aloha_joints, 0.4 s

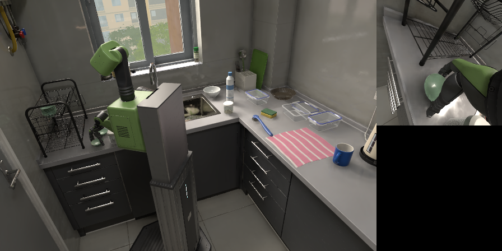R joints 15 9 109 -89 15, 542 -228 845, 0 0 -100, 97 -26 0, 96, tips 15 -8 124, 24 102 125, 6 103 126, -10 40 66. Torso joints 679. Base. Camera -552 796 1710, 34 -79 -51, -94 -34 -8
[0.267, 0.166, 1.901, -1.546, 0.267, 1.00, 0.015, -0.008, 0.124, 0.024, 0.102, 0.125, 0.006, 0.103, 0.126, -0.010, 0.040, 0.066, 0.679, 0.000, 0.000, 0.000]

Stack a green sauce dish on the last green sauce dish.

[0.267, 0.166, 1.901, -1.547, 0.267, 0.62, 0.015, 0.007, 0.125, 0.023, 0.085, 0.125, 0.006, 0.086, 0.125, -0.010, 0.041, 0.066, 0.679, 0.000, 0.000, 0.000]
